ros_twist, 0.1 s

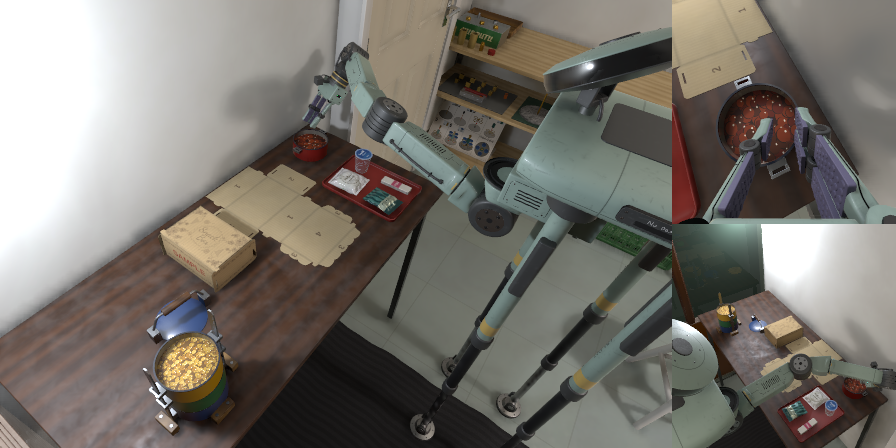R 896 -151 102, 26 53 -81, 89 -45 0, 24. Base. Camera 171 883 925, 34 -60 -72, -82 -56 8

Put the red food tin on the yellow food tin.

twist: {linear: {x: 0.038, y: -0.052, z: -0.019}, angular: {x: 0.00, y: 0.00, z: 0.00}}
gripper: {position: 0.024}
cmd_vel: {linear: {x: 0.000, y: 0.000}, angular: {z: 0.00}}
